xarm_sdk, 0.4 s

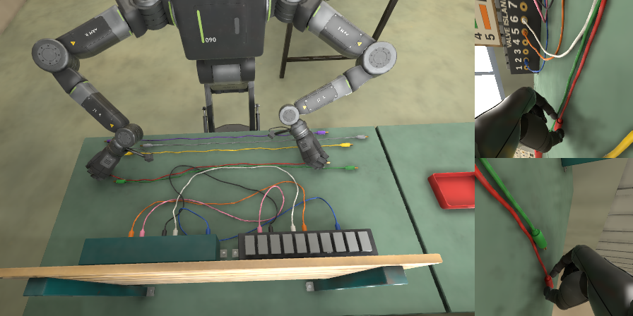R 400 -488 15, -25 -68 -69, 93 -37 2, 8, tips 15 30 125, 15 64 125, 7 43 74, -10 41 66, -21 39 60. L 407 336 15, 5 72 -69, -100 5 -2, 9, tips 15 -30 124, 15 -64 126, 7 -43 74, -9 -41 66, -21 -39 59. Base. Camera 832 32 809, -50 -1 -87, 4 100 -3
right.set_servo_cartesian([399.9, -488.1, 14.9, 178.3, 46.1, 67.2])
right.set_gripper_position(75)
right.move_thumb(14.8, 30.1, 124.6)
right.move_index(15.5, 63.9, 125.5)
right.move_middle(6.6, 43.2, 73.7)
right.move_ring(-9.9, 40.7, 65.7)
right.move_little(-21.0, 39.2, 59.9)
left.set_servo_cartesian([407.2, 336.1, 15.1, -178.5, 46.1, -91.8])
left.set_gripper_position(77)
left.move_thumb(15.2, -29.8, 124.1)
left.move_index(15.1, -63.9, 125.5)
left.move_middle(6.6, -43.0, 74.1)
left.move_ring(-9.5, -40.6, 66.1)
left.move_little(-21.3, -38.7, 59.4)
base.move(0.0, 0.0, 0.0)

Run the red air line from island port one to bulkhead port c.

right.set_servo_cartesian([399.2, -488.6, 11.4, 178.3, 46.1, 67.2])
right.set_gripper_position(9)
right.move_thumb(14.5, 35.8, 124.5)
right.move_index(15.5, 58.7, 125.5)
right.move_middle(6.6, 43.2, 73.8)
right.move_little(-21.6, 39.3, 59.9)
left.set_servo_cartesian([406.8, 336.0, 11.7, -178.4, 46.1, -91.8])
left.set_gripper_position(22)
left.move_thumb(15.2, -33.8, 124.1)
left.move_index(16.1, -58.4, 125.6)
left.move_middle(6.5, -43.3, 74.0)
left.move_ring(-9.5, -40.6, 66.3)
left.move_little(-20.9, -38.8, 59.1)
base.move(-0.1, 0.0, 0.0)
